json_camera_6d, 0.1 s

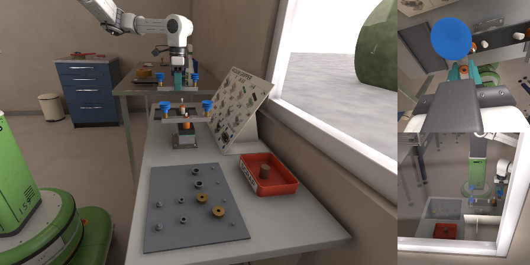R -89 -195 802, -4 89 46, 11 46 -88, 24. Base. Camera 395, 3 -89 -45
{"arm": {"position": [-0.089, -0.195, 0.802], "rotation": [0.993, -0.018, 0.116, 0.111, 0.457, -0.882], "gripper": 0.024}, "base": [0.000, 0.000, 0.000]}

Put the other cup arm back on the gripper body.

{"arm": {"position": [-0.072, -0.173, 0.786], "rotation": [0.985, -0.047, 0.165, 0.168, 0.450, -0.877], "gripper": 0.000}, "base": [0.000, 0.000, 0.000]}
